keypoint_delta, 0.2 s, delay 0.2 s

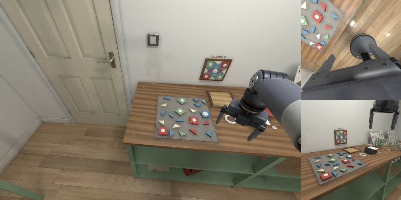R 330 451 301, 0 100 0, 76 0 -65, 110. Base. Camera 771, 0 70 72, 100 0 0

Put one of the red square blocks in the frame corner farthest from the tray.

R501500500499500500499500500 B560468567
